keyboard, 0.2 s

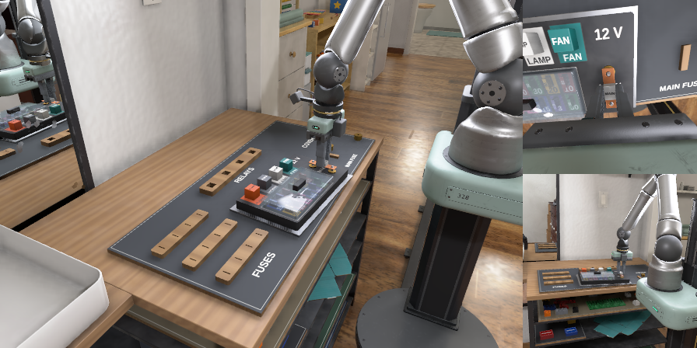R 154 456 876, 0 100 0, 54 0 84, 16. Base. Camera 521, 0 49 87, 100 0 0

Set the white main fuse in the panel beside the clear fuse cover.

> f5 x16
